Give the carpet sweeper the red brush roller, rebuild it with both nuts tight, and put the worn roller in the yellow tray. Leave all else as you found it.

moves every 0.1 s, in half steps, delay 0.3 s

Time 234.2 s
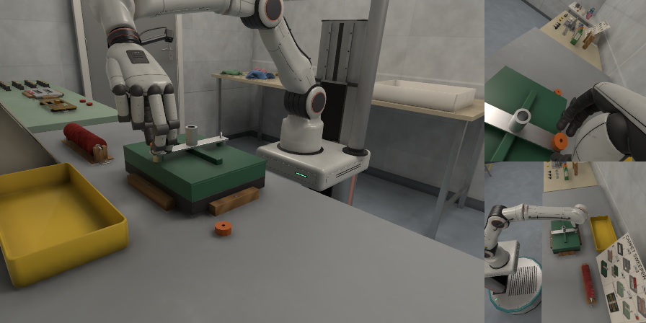C521 R457553411502600501551500414040t521536676i534597678m508598678r486558585l469557577e514480503

R503496503498564504500r500500502
R503496503498556504500l500499502
R503496503498552504500
R504498502500548503500
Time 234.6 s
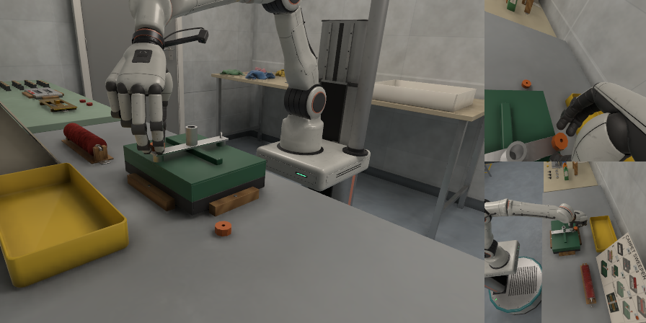C521 R457552411502600501495501400041t521535676i534598678m508598678r486557593l470556582e528470512

R504498502500548503500l501500501
R501498502500548503500
R503496500501546502500
R504496502503546503500
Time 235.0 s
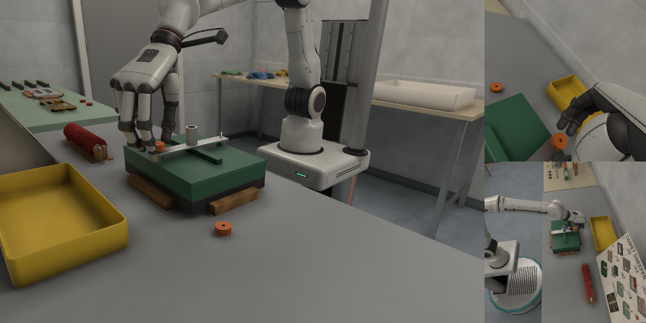C521 R457552412502600500456501410041t521535676i534598678m508598678r486557594l469555584e536466517

R504498502503546503500
R503498500501546502500
R501498502501554502500
R501498502501562502500
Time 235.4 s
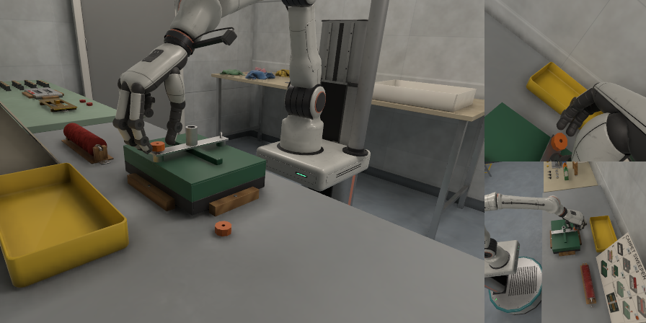C521 R458552412502600500427501432041t521535676i534598678m508598678r486557594l470555585e540465518

R503498500503566503500
R502500499504572502500
R502500499503582500500
R500500500504584499500
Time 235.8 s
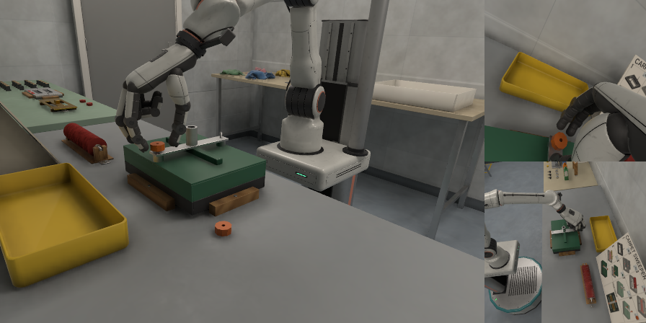C521 R458552412502600499405501467041t521535676i534598678m508598678r486557594l470556585e541466514

R503502500504582499500
R503502500504582499500
R500502500504576499500
R500502500503564497500
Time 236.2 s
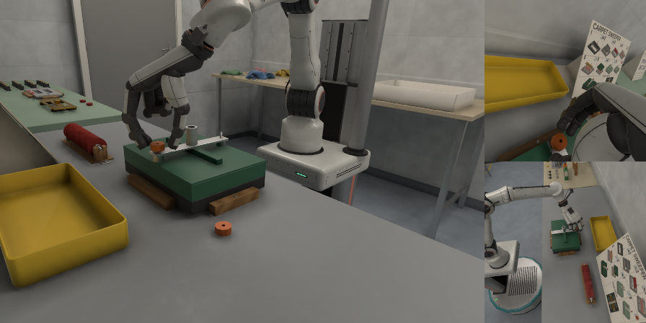C521 R458552411501600499403501526041t521535676i534598678m508598678r486557594l470556585e537472500

R501504502503558497500
R500502503502556499500
R501504502502538499500
R501502502502516499500
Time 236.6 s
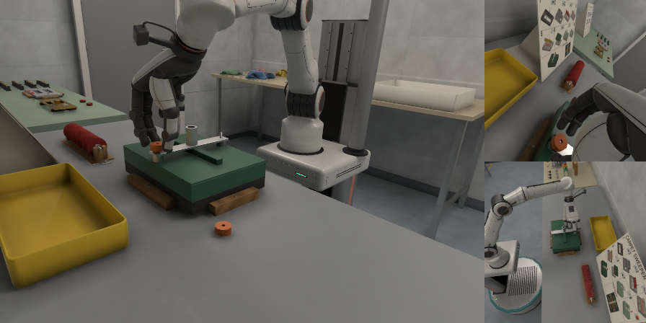C521 R458552411500600499437501577041t521535676i534598678m508598678r486557594l470556585e528488481

hold
hold
Ri500499500m500499500
Rt501504500i500495500m500495500
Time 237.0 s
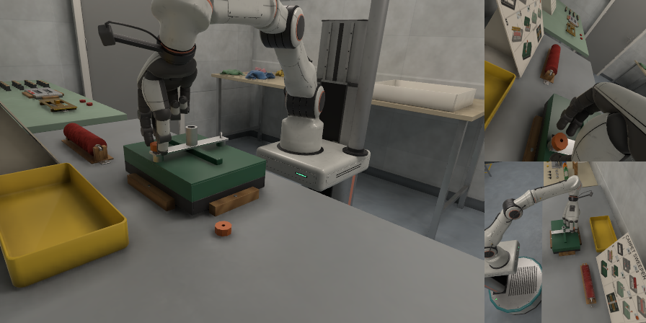C521 R458553411500600500456500590041t521535676i534598678m508598678r486557594l470556585e524494476

Ri500495500
Ri500495500m500495500
Rt500503500i500495500m500495500
Ri500495500m500495500
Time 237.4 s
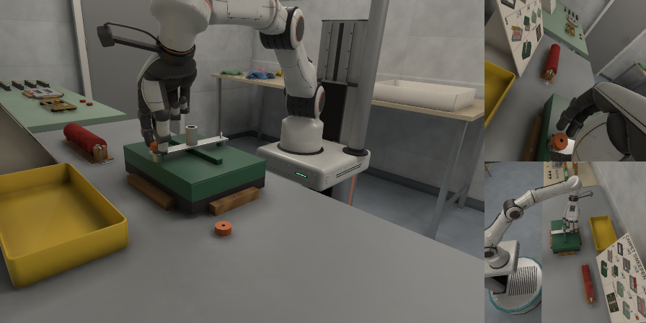C521 R459553411501600500456500590036t521537676i534595678m508595678r486557594l470556585e524495476

Rt500503500i500494500m500495500
Rt500503500i500499500m500495500
Rt500503500m500495500
Rt500504500m501495500
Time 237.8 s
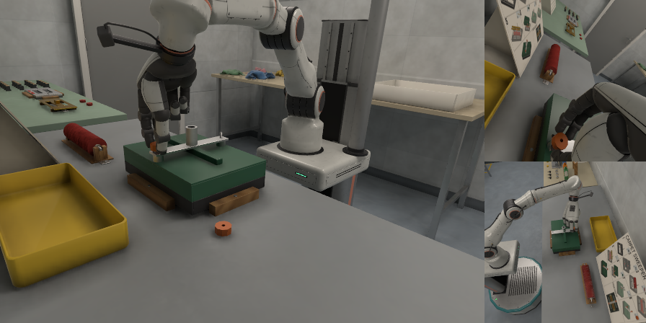C521 R458553411501600500456500590027t522541676i534589678m508589678r486557594l470556585e524495476

Rm501500500
Ri499496499m500498499l500500499
Rt500506498i499494498m499495497r500500496l500500497
Rt501511497i499492498m499492497l501500496
Rr500500496l501501496
R500498503500482500500r500500496l501501496
